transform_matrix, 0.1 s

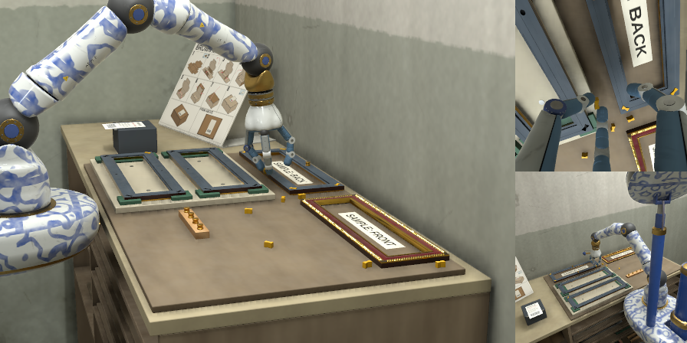R 635 90 72, 11 2 -99, 66 -75 6, 40, tips 0 -19 147, 44 25 146, -12 9 150. Base. Camera 27 -1766 554, 29 92 -25, 95 -30 0
matrix: 0.746 0.656 0.114 0.635 0.659 -0.752 0.018 0.090 0.097 0.062 -0.993 0.072; gripper: 0.040; thumb: 0.000 -0.019 0.147; index: 0.044 0.025 0.146; middle: -0.012 0.009 0.150
base: 0.000 0.000 0.000

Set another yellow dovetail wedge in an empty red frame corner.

matrix: 0.447 0.890 0.084 0.600 0.891 -0.452 0.050 0.104 0.082 0.053 -0.995 0.074; gripper: 0.026; thumb: 0.000 -0.017 0.146; index: 0.043 0.024 0.146; middle: -0.009 0.005 0.149
